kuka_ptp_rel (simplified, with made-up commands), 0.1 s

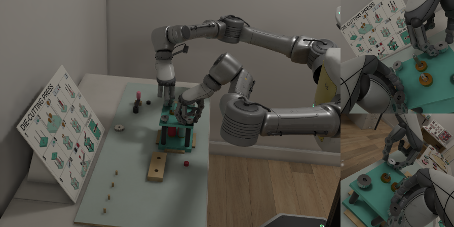R joints 84 44 -62 84 117 -73 -45, 669 -44 141, 1 0 -100, -19 98 0, 23, tips 15 32 135, 25 72 136, 6 70 136, -11 44 71. L joints 89 49 -77 130 62 -99 115, 582 74 140, -1 -1 -100, -96 -29 1, 25, tips 15 -29 135, 26 -71 136, 7 -70 136, -11 -43 71. Torso joints 586. Base. Camera 562 1414 958, 6 -86 -51, -99 -10 5

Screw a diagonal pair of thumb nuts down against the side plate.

R: PTP_REL {A1 0.56, A2 3.17, A3 -3.32, A4 6.58, A5 -5.99, A6 7.75, A7 14.14}
R: GRIP(18.5)
R: SET_thumb({thumb_x -0.8, thumb_y -1.5, thumb_z -0.8})
R: SET_index({index_x -0.1, index_y -2.9, index_z 0.2})
R: SET_middle({middle_x -0.1, middle_y 2.3, middle_z -0.9})
L: PTP_REL {A1 -2.27, A2 2.75, A3 1.35, A4 0.92, A5 -2.63, A6 6.70, A7 -11.20}
L: GRIP(8.1)
L: SET_thumb({thumb_x 0.0, thumb_y -1.8, thumb_z -0.8})
L: SET_index({index_x 0.0, index_y -3.1, index_z -0.9})
L: SET_middle({middle_x -0.1, middle_y -3.3, middle_z -0.8})
